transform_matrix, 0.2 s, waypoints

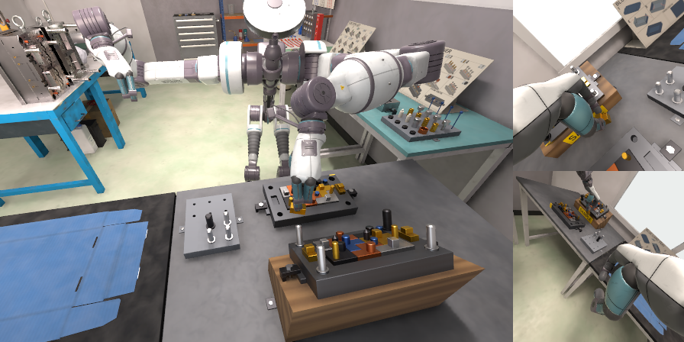R 481 -515 247, 1 0 -100, 82 57 0, 10, tips 24 37 133, 26 80 136, 9 54 93. L 871 34 141, 9 0 -100, -99 7 -9, 0, tips 21 -43 152, 24 -75 154, 8 -50 84. Base. Camera 1270 -65 573, -77 -1 -64, 0 100 -1
right matrix: -0.570 0.821 0.005 0.481 0.821 0.570 -0.004 -0.515 -0.006 0.002 -1.000 0.247; gripper: 0.010; thumb: 0.024 0.037 0.133; index: 0.026 0.080 0.136; middle: 0.009 0.054 0.093
left matrix: -0.065 -0.994 0.090 0.871 -0.998 0.065 -0.004 0.034 -0.002 -0.090 -0.996 0.141; gripper: 0.000; thumb: 0.021 -0.043 0.152; index: 0.024 -0.075 0.154; middle: 0.008 -0.050 0.084
base: 0.000 0.000 0.000

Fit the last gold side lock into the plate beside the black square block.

right matrix: -0.570 0.821 0.006 0.481 0.821 0.570 -0.003 -0.516 -0.006 0.003 -1.000 0.248; gripper: 0.009; index: 0.026 0.079 0.136; middle: 0.009 0.054 0.091
left matrix: 0.239 -0.968 0.083 0.855 -0.971 -0.237 0.026 0.026 -0.005 -0.087 -0.996 0.140; thumb: 0.022 -0.056 0.148; index: 0.026 -0.063 0.149
base: 0.000 0.000 0.001
